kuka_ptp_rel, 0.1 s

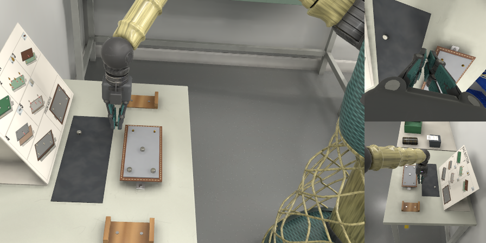R joints 122 44 34 94 113 58 -32, 787 -381 73, 1 0 -100, -90 43 -1, 8. Torso joints 636. Base. Camera 1141 586 918, -40 -66 -63, -89 45 9

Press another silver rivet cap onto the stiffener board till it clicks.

PTP_REL {A1 0.69, A2 0.37, A3 -0.46, A4 1.89, A5 -0.83, A6 -0.45, A7 1.43}
GRIP(0.0)
